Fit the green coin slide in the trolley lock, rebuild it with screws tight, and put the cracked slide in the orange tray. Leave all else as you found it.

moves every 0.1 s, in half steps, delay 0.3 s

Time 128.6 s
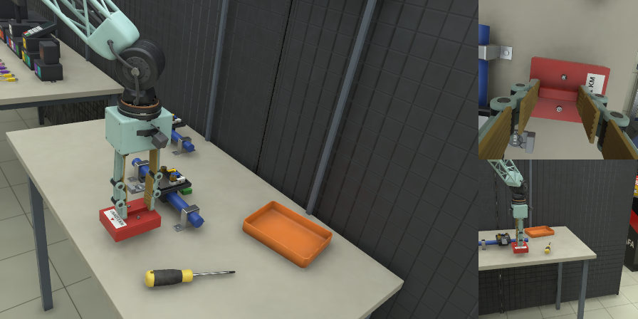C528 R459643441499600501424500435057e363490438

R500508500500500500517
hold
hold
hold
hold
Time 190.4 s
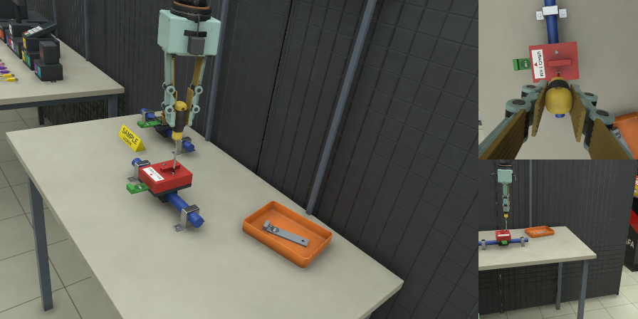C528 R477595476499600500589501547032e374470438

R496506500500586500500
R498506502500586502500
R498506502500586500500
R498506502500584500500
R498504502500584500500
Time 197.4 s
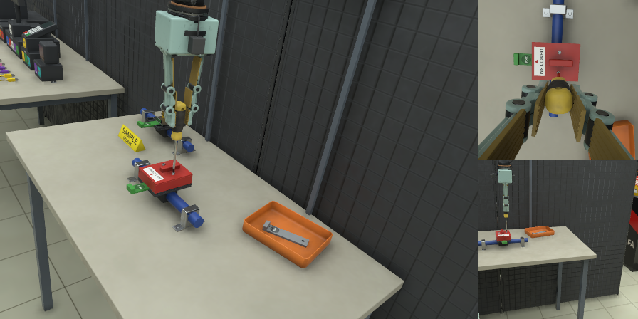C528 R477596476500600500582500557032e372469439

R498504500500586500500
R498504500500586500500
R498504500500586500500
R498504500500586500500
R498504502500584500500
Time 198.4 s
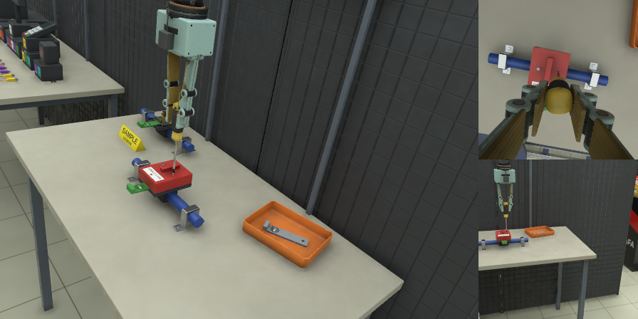C528 R476596476500600500564500423032e372469439

R500504502500584500500
R500504502500584500500
R500504502500586500500
R500504502500586500500
R502504502500584500500
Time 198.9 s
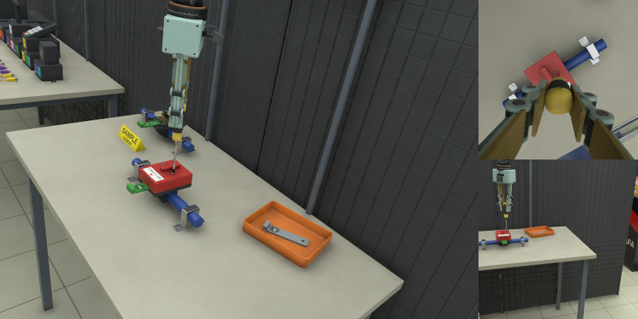C528 R476596476500600500493500400032e372469439

R502504502500584500500
R502504502500586500500
R502504502500586500500
R502504500500584500500
R502504500500584500500
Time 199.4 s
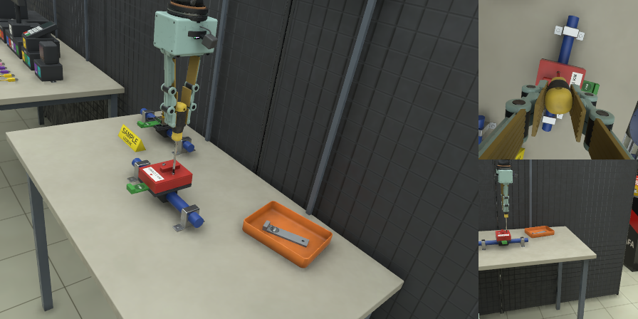C528 R476596477500600500425500433032e372469439

R502504500500586500500
R502504500500586500500
R502504500500584500500
R502504500500586500500
R502504500500586500500
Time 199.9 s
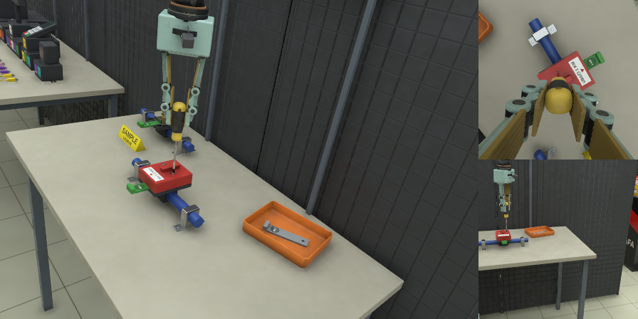C528 R476596477500600500400500504032e373469439

R502504498500584500500
R502504498500584500500
R502504498500564500500
hold
R500504500500508500500
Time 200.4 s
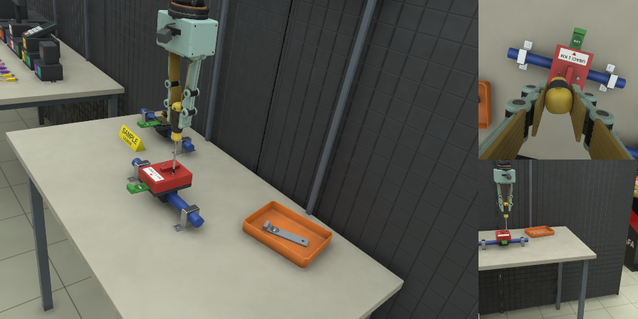C528 R477596477500600500431500572032e373469439

hold
hold
hold
R500496500
R500490500500494500500
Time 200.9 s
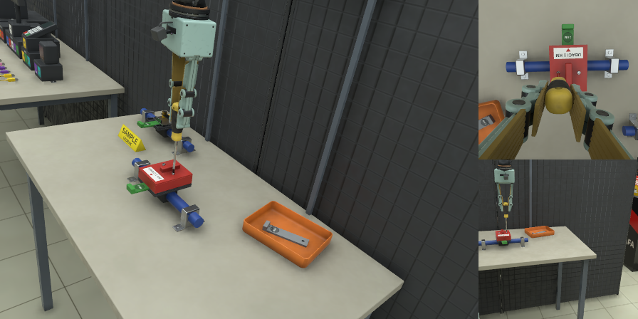C528 R477596477500600500447500585032e373470439

R500488502500466500500
R498492502500436500500
R498500502500420500500
R498500502500416500500
R498500502500416500500
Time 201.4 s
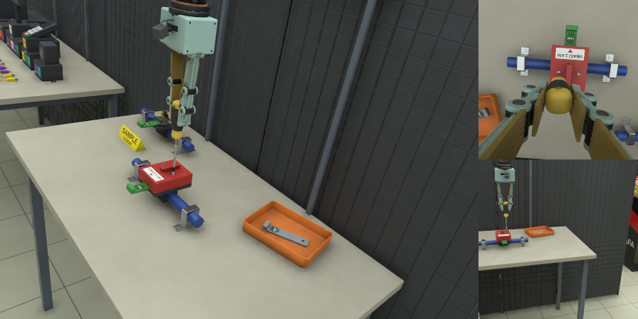C528 R477594477500600500434500575032e373469439

R498500500500418500500
R496500500500418500500
R496498500500416500500
R498498500500416500500
R498500500500416500500
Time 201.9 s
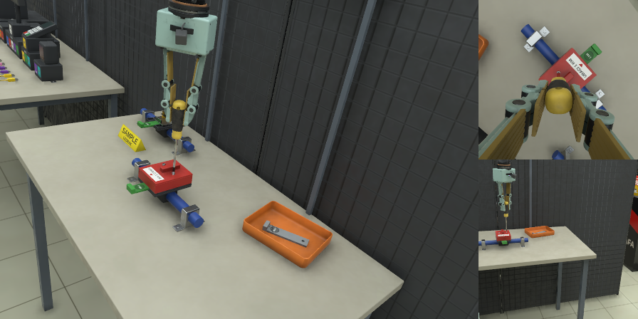C528 R476595477500600500400500509032e372469439

R498500500500416500500
R498500498500418500500
R498500498500416500500
R498500498500416500500
R498500498500416500500
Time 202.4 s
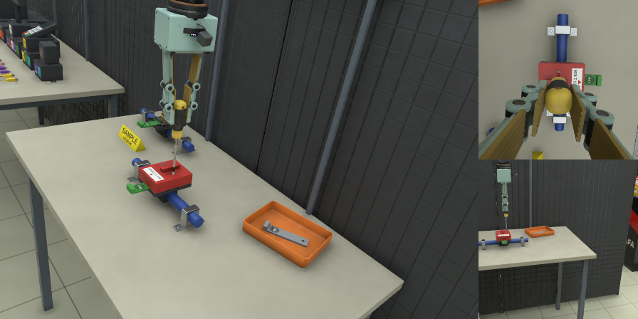C528 R476594477500600500422500437032e372468439

R500500498500418500500
R500500498500418500500
R500500498500416500500
R500500496498416500500
R500500496498416500500
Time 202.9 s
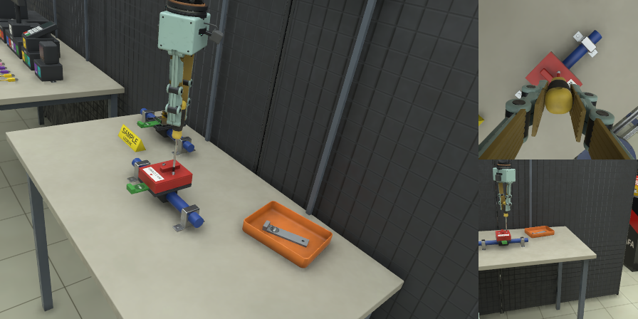C528 R475594477500600500487500401032e372468439

R500500498500416500500
R502498498500416500500
R502498498500418500500
R502500498500416500500
R502500498500416500500
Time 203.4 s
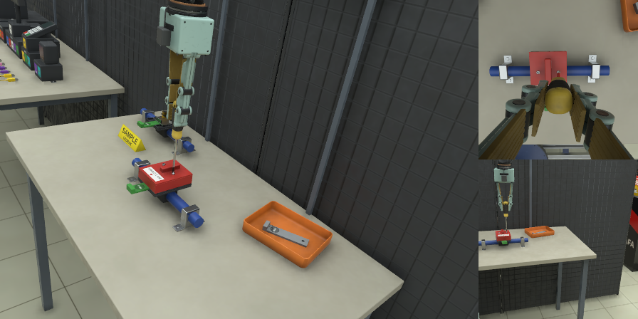C528 R476594476500600500560500420032e372468439

R502500500500416500500
R502500500500416500500
R502500500500416500500
R502500500500418500500
R502500500500418500500
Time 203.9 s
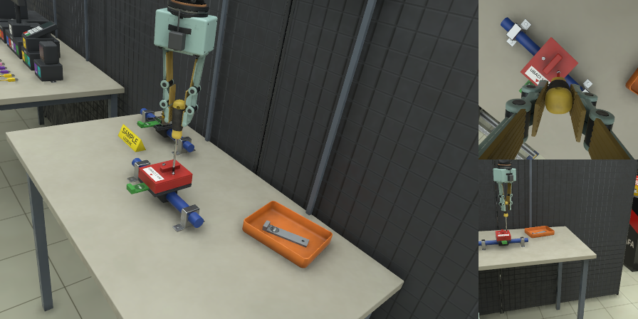C528 R476594476500600500599500484032e372469438

R502502500500418500500
R502506500500444500500
R502510500
R500510500500524500500
R498504498500560500500
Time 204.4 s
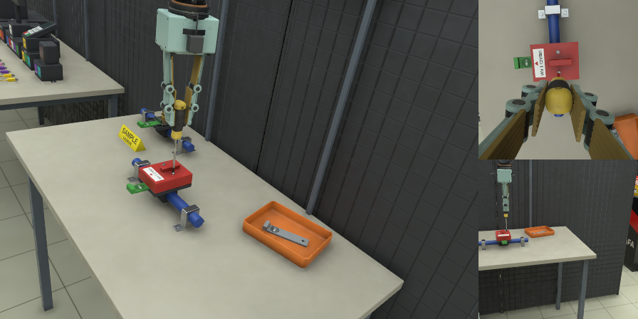C528 R477595476500600499584500555032e372469439

R498504500500580500500
R498504500500584500500
R498504500500586500500
R498504500500586500500
R498504500500586500500
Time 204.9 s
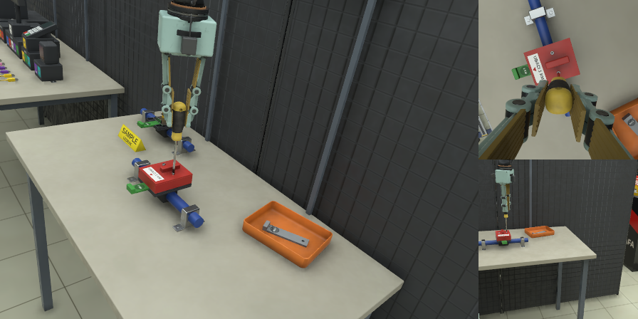C528 R476596475500600500598500519032e373469439

R498504502500586500500
R498504502500586500500
R498504502500586500500
R498504502500584500500
R498504502500586500500
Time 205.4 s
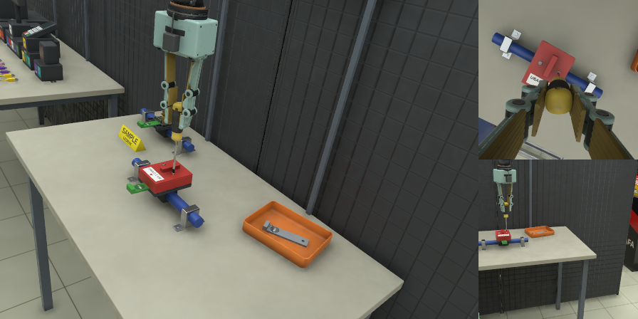C528 R476596476500600500584500446032e372469439

R500504502500586500500
R500504502500586500500
R500504502500586500500
R500504502500586500500
R500504502500584500500
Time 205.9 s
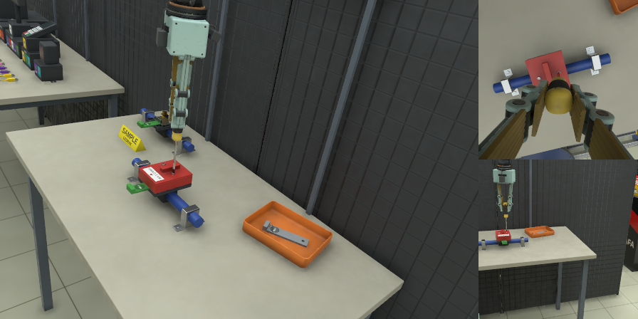C528 R475596476500600500523500403032e372469439

R500504502500584500500
R500504502500586500500
R502504502500586500500
R502504502500586500500
R502504502500584500500
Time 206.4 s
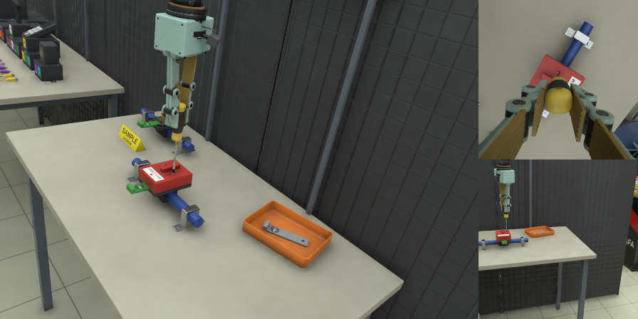C528 R475596477500600501449501414032e372469439

R502504502500584500500
R502504502500584500500
R502504500500586500500
R504504500500586500500
R504504500500584500500
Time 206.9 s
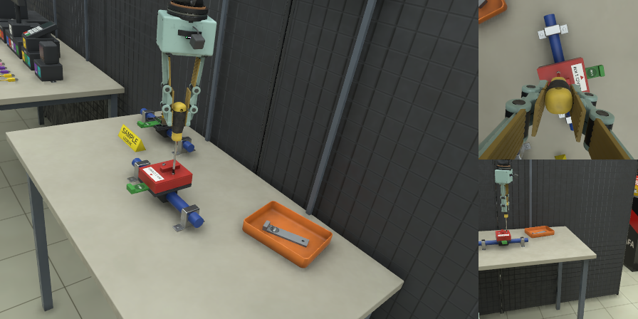C528 R476596477500600500404500474032e372469439

R502504500500584500500
R502504498500584500500
R502504498500586500500
R502504498500584500500
R502504500500562500500
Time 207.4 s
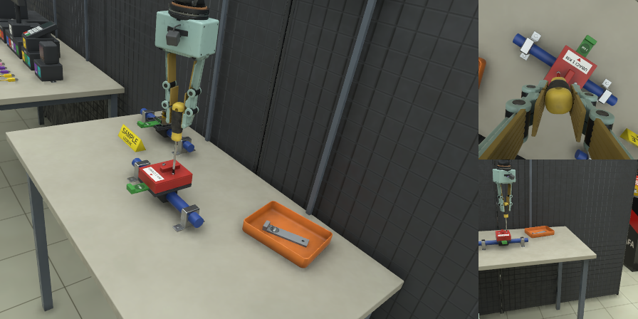C528 R477596477500600500412500548032e373470439

R500504500500530500500
hold
R500504500500502500500
hold
hold
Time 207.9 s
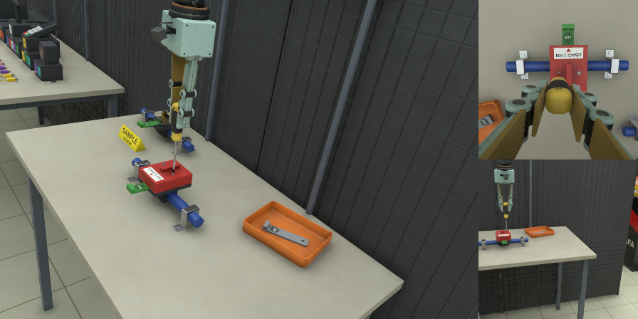C528 R477596477500600500447500585032e373470439

R500500500
R500492500
R500488500500478500500
R500490502500446500500
R498498502500424500500
R498502502500418500500
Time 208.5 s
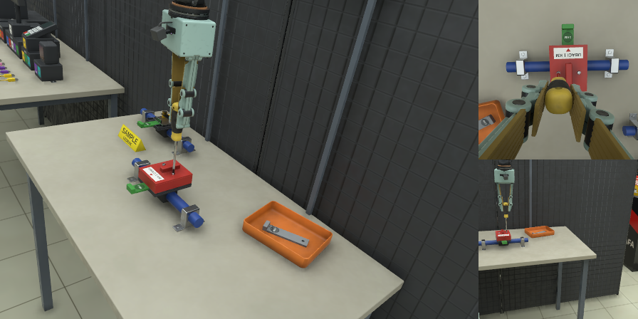C528 R477595477500600500447500585032e373470439

R498498502500416500500
R498498502500416500500
R498500502500416500500
R496500500500418500500
R498500500500416500500
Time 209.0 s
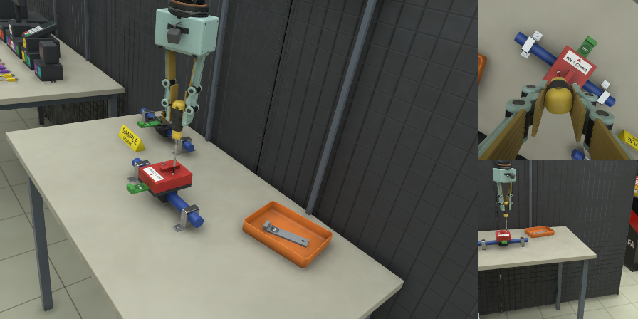C528 R477595477500600500405500530032e372469439

R498500500500416500500
R498500498500416500500
R496500498500416500500
R498498498500416500500
R498500498500418500500
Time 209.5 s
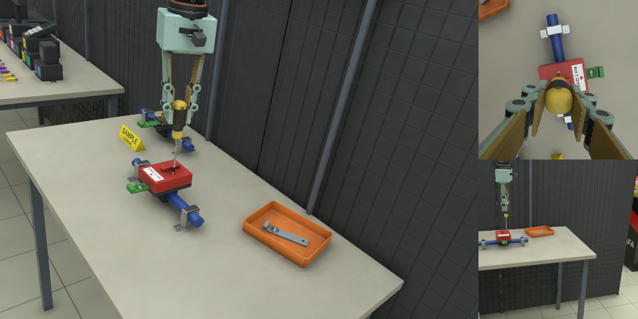C528 R476595477500600500410500456032e372469439

R498500498498416500500
R498500498500416500500
R500500498500416500500
R500500496500416500500
R500500498500418500500
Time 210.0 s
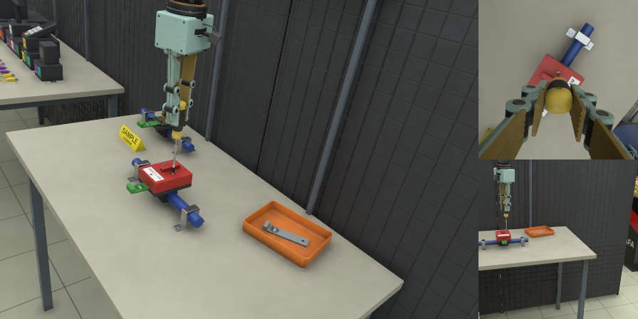C528 R475595477500600500467500406032e372468439

R500498498500418500500
R502500498498416500500
R502500496500416500500
R500500498500416500500
R500498498500418500500
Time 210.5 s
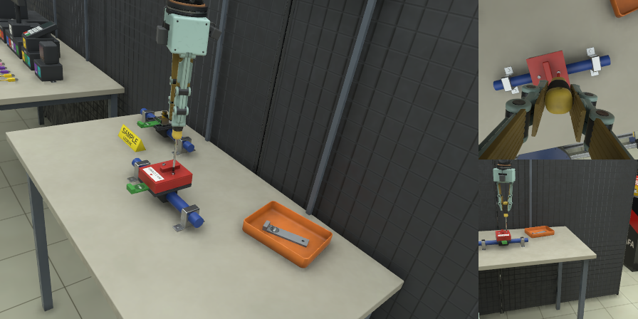C528 R475595476500600500541500409032e372468438

R502498500500418500500
R504500498500416500500
R502500498500416500500
R502500500500416500500
R502498500500416498500
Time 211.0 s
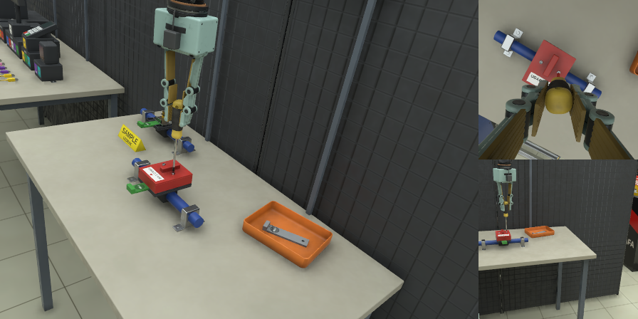C528 R476594476500600500593500463032e372468438

R504500500500416500500
R502502500500418500500
R502506500500432500500
R500510500500464500500
R500508500500506498500
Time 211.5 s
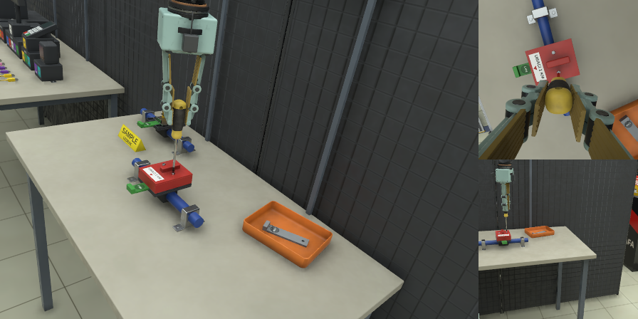C528 R477594475500600500593500538032e372469438

R500508500500546500500
R498504500500572500500
R498504500500584500500
R496504500500586500500
R498504500500586500500
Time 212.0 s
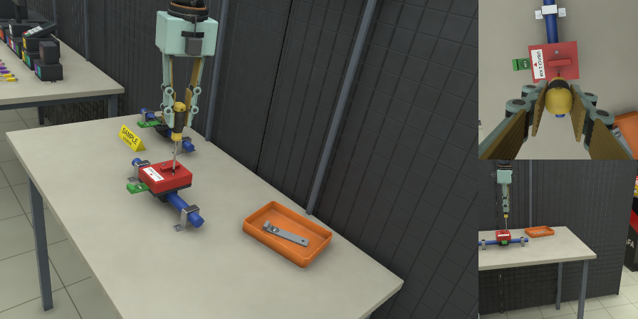C528 R477596475500600500592500540032e373469439

R498504500500586500500
R498504500500586500500
R498504502500584500500
R498504502500584500500
R498504502500586500500
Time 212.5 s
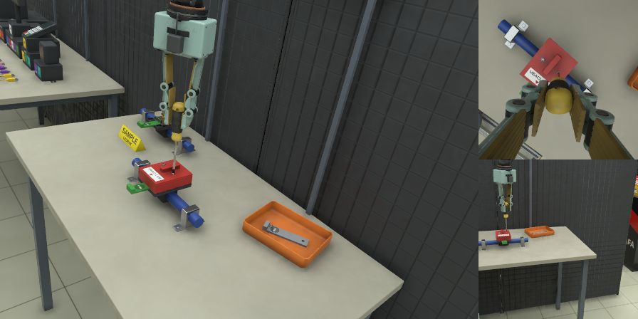C528 R476596475500600500593500464032e372469439

R498504502500586500500
R500504502500584500500
R500504502500584500500
R500504502500586500500
R500504502500586500500
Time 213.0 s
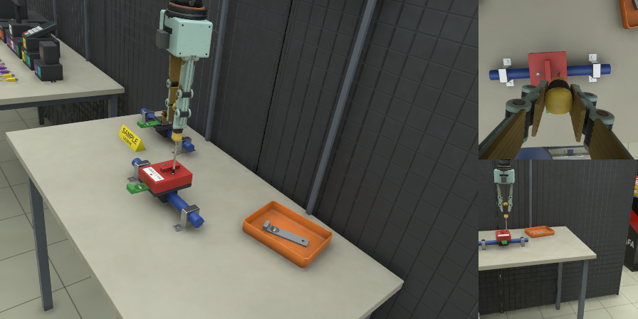C528 R475596476500600500543500410032e372469439

R500504502500586500500
R500504502500584500500
R502504502500584500500
R502504502500584500500
R502504502500586500500
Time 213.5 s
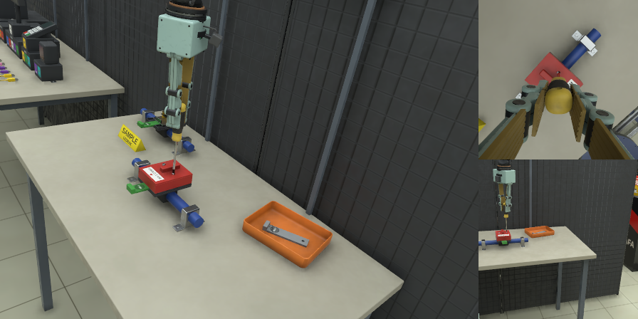C528 R475596477500600500468500405032e372469439

R502504502500586500500
R502504502500586500500
R502504502500586500500
R502504500500586500500
R502504500500584500500
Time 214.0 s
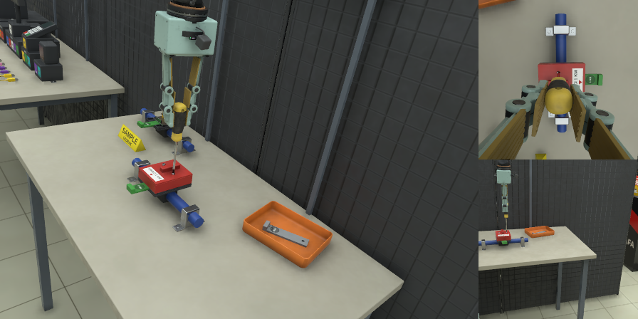C528 R476596477500600500411500454032e372469439

R502504500500584500500
R502504500500584500500
R502504498500586500500
R502504498500586500500
R502504498500586500500
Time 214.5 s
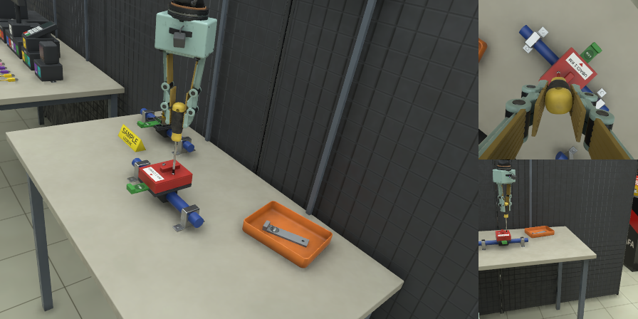C528 R476596477500600500404500528032e373469439

R502504498500574500500
R502504500500544500500
hold
hold
R500496500
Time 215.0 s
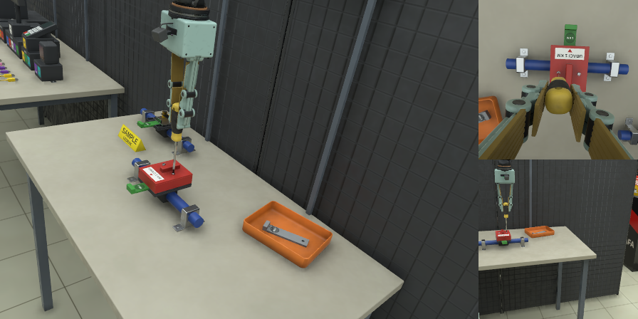C528 R477596477500600500445500584032e373470439

R500490500500496500500
R500488502500466500500
R500494502500434500500
R498500502500420500500
R498500502500418500500
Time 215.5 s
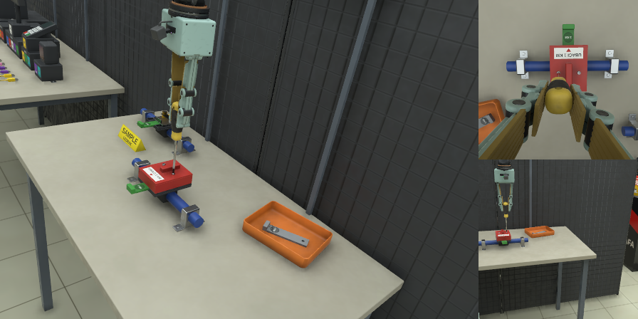C528 R477595477500600500444500583032e373469439

R498500502500416500500
R498500502500416500500
R496500500500416500500
R496498500500418500500
R498498500500418500500
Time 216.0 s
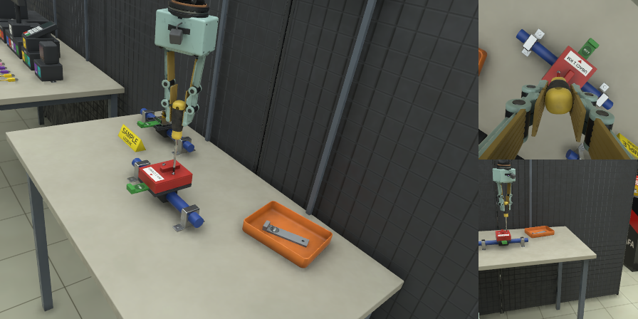C528 R477595477500600500403500524032e372469439

R498500500500416500500
R498502498500416500500
R498500498500416500500
R498500498498416500500
R498500498498416500500
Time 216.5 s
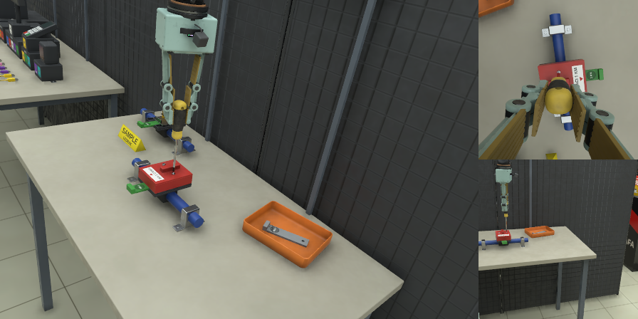C528 R476595477500600501413500450032e372469439

R498500498500418500500
R498498498500418500500
R500498496500416500500
R500500496500416500500
R500502496500416500500
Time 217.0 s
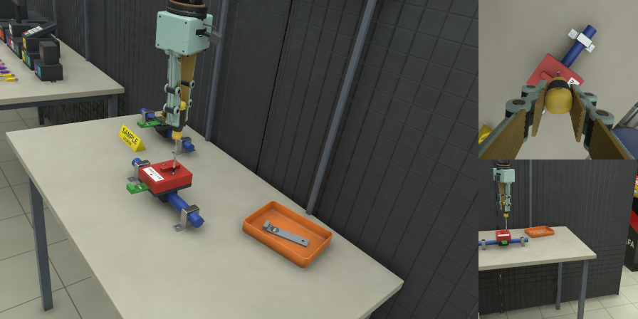C528 R475595477500600500472500404032e372468439

R500500498500416500500
R500498498500418500500
R502498498498416500500
R502500498500416500500
R502500498500416500500
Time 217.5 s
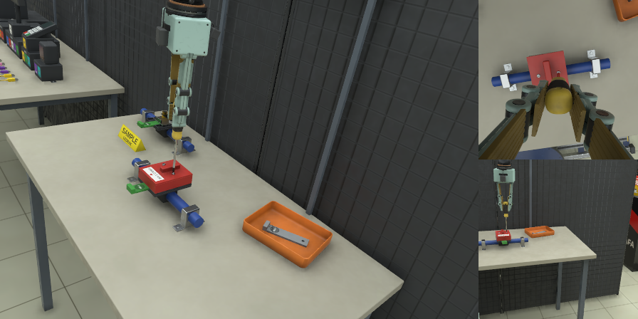C528 R475595476500600500547500412032e372468438

R502500498500418500500
R502500500500416500500
R502500500500416500500
R504500500500416500500
R504498500500416500500
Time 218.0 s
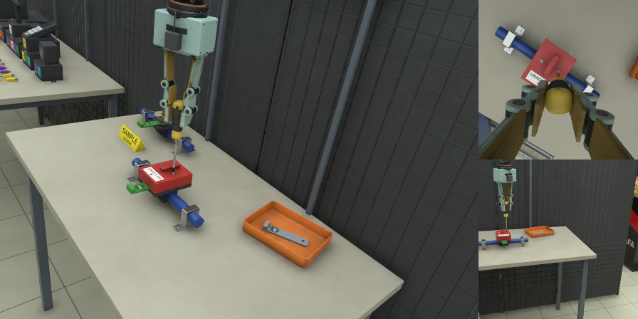C528 R476595475500600500595500468032e372468438

R502500500500418500500
R502502500500420498500
R502506500500444498500
R500510500
R500510500500524500500
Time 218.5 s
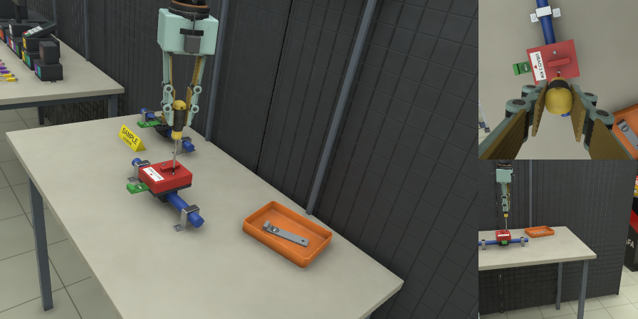C528 R477595475500600500590500543032e373469439

R498506498500560500500
R498504500500578500500
R498504500500584500500
R498504500500586500500
R498504500500586500500
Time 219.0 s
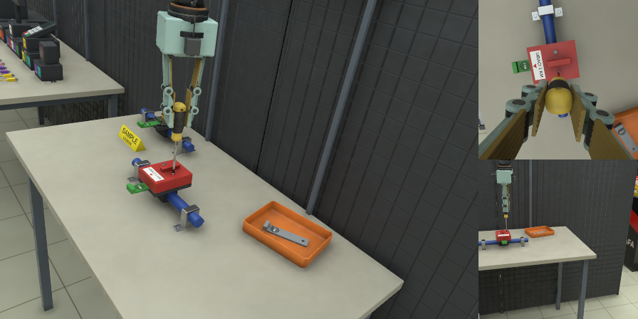C528 R477596475500600500594500534032e373469439

R498504500500586500500
R498504502500586500500
R498504502500586500500
R498504502500584500500
R498504502500584500500
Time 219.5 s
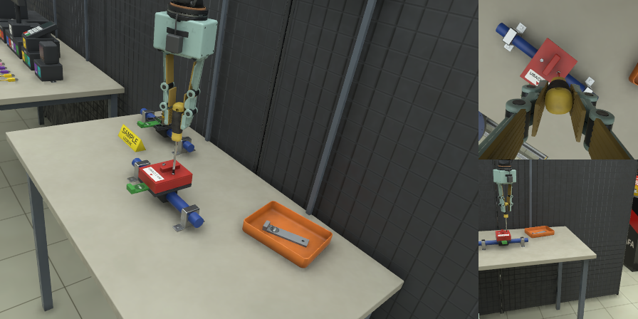C528 R476596475500600500591500459032e373469439

R498504502500586500500
R498504502500586500500
R500504502500586500500
R500504502500584500500
R500504502500584500500
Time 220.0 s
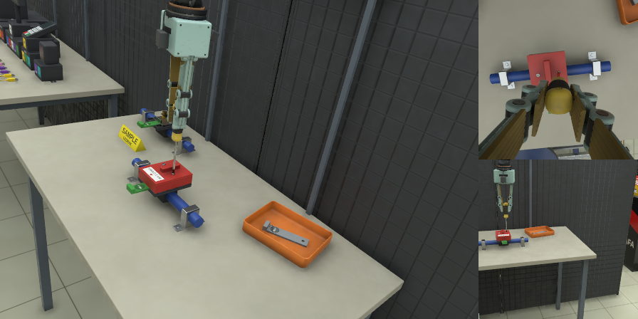C528 R475596476500600500537500407032e372469439

R500504502500586500500
R500504502500586500500
R502504502500586500500
R502504502500584500500
R502504502500584500500
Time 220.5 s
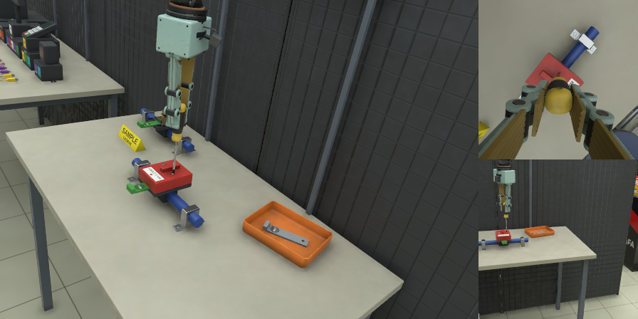C528 R475596477500600500462500407032e372469439

R502504502500584500500
R502504502500586500500
R502504502500586500500
R502504500500584500500
R504504500500584500500
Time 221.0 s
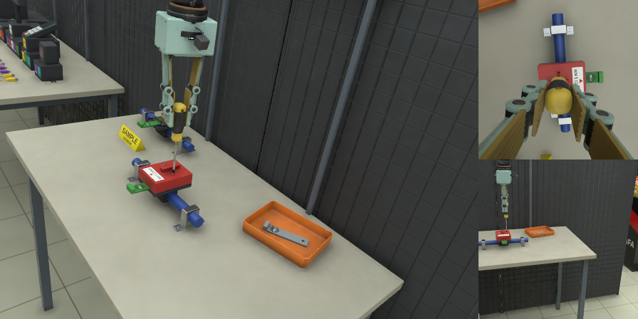C528 R476596477500600500409500459032e372469439

R502504500500586500500
R502504500500586500500
R502504498500586500500
R502504498500584500500
R502504498500584500500
